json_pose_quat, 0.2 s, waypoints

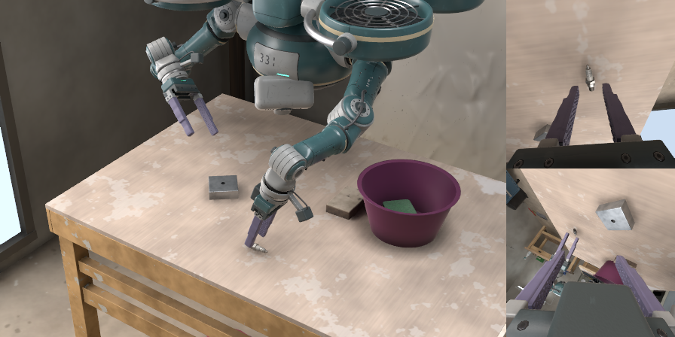R 313 -88 149, 30 75 -59, -92 6 -39, 80. L 460 171 38, -2 -34 -94, 100 -4 -1, 36. Camera 1592 955 1074, -69 -49 -53, -57 82 -1
{"right": {"position": [0.313, -0.088, 0.149], "rotation": [0.427, -0.668, 0.589, 0.155], "gripper": 0.080}, "left": {"position": [0.460, 0.171, 0.038], "rotation": [0.118, 0.709, 0.684, -0.126], "gripper": 0.036}}

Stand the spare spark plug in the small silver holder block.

{"left": {"position": [0.460, 0.166, 0.015]}}
